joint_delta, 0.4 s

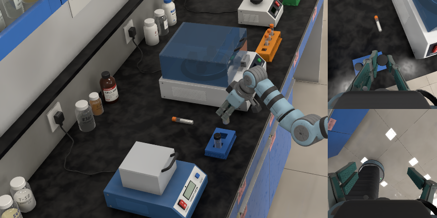R joints 68 0 46 0 -114 0, 552 -212 140, 0 0 -100, 0 -100 0, 120. L joints 46 31 69 16 -85 14, 568 480 122, 48 25 -84, 47 -88 1, 24. Torso joints 365. Camera -807 1111 1329, 76 -22 -61, -37 -92 -12

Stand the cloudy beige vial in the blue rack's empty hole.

R499500502499499500500 L478509482472522563494
